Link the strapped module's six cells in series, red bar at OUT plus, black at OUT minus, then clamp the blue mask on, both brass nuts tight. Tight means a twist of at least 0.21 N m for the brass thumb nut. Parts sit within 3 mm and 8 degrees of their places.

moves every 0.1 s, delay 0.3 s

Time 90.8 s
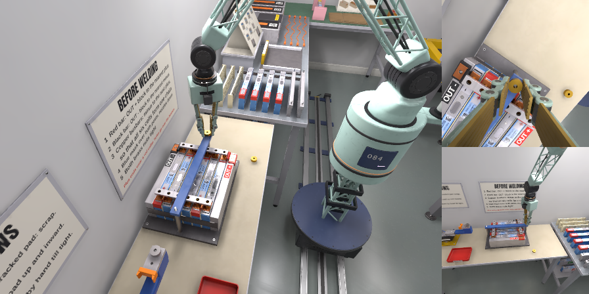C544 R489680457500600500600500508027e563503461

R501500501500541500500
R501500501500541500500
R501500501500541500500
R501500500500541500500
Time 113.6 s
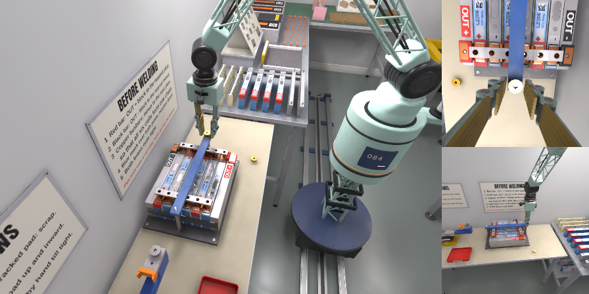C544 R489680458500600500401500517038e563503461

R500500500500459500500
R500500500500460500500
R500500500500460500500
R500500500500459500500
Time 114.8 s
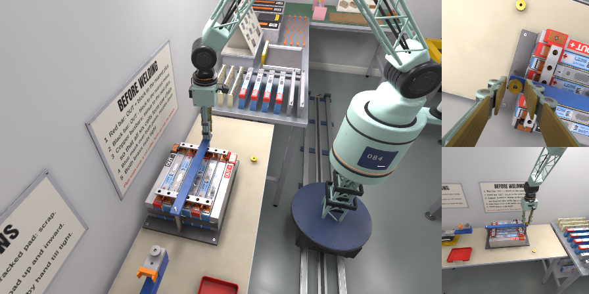C544 R489680457500600500507500400038e562503461

R500500500500460500500
R500500500500460500500
R500500500500459500500
R500500500500459500500
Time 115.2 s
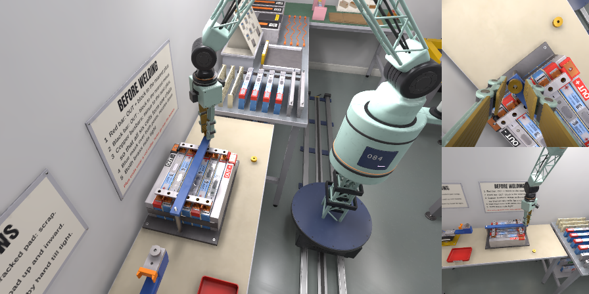C544 R489680457500600500563500422038e562503461

R500500500500459500500
R500500500500460500500
R500500500500460500500
R500500500500460500500
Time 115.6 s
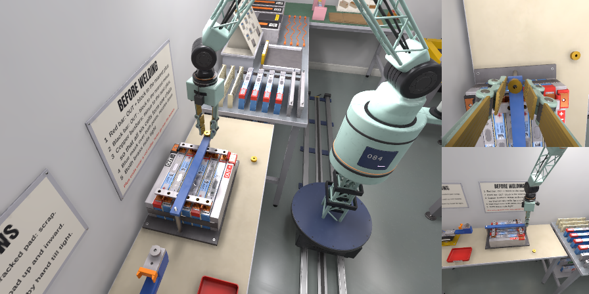C544 R489680457500600500596500472038e562503461

R500500500500459500500
R500500500500459500500
R500500500500459500500
R500500500500460500500
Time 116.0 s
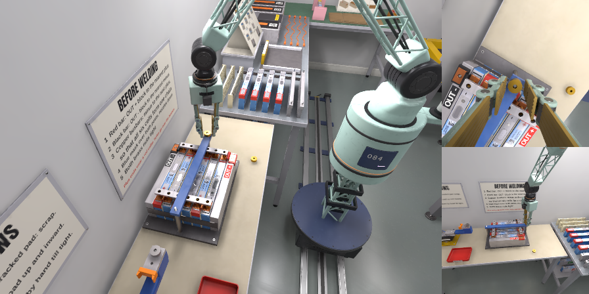C544 R489680458500600500595500531038e562504461

R500500500500460500500
R500500500500470500500
R500500500500486500500
hold
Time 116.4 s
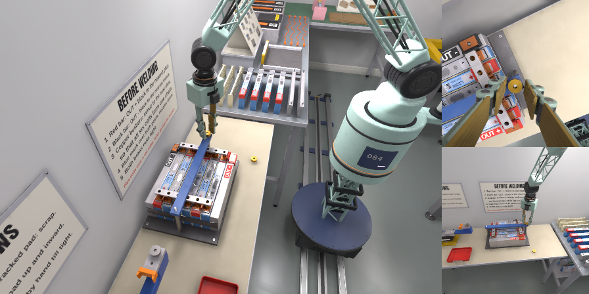C544 R489680457500600500560500580038e562504461

R500500500500500500461
hold
hold
hold
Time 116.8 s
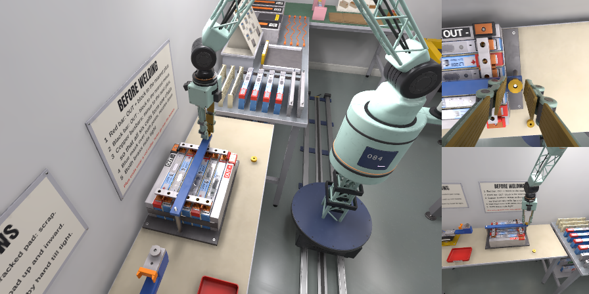C544 R489680457500600500543500590038e562504461

hold
hold
hold
hold
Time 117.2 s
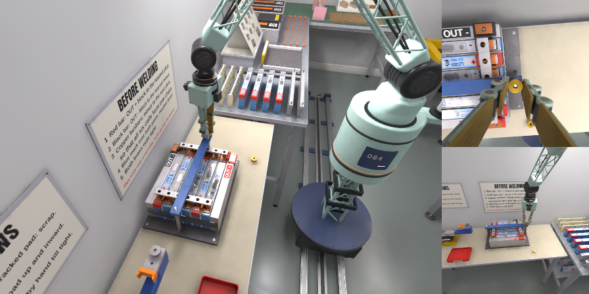C544 R489680457500600500543500590028e562504461

R500500500500517500500
R500500500500535500500
R500500500500542500500
R500500501500541500500
R500500501500541500500
R500500501500541500500
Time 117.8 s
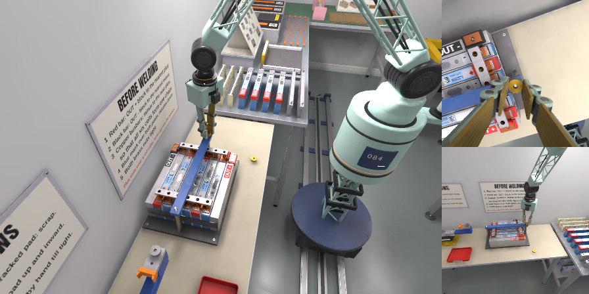C544 R489680457500600500580500560028e562504461

R500500500500541500500
R500500500500541500500
R500500501500542500500
R500500501500541500500
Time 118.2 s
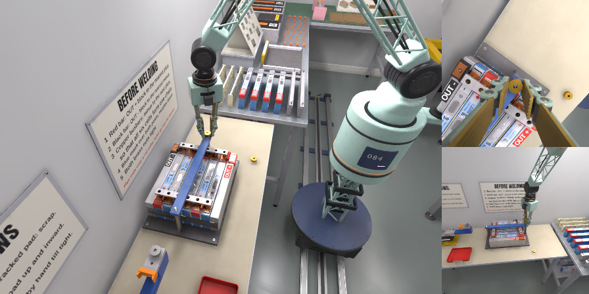C544 R489681457500600500599500511028e562504461

R501500501500541500500
R501500501500541500500
R501500501500540500500
R501499501501530499500
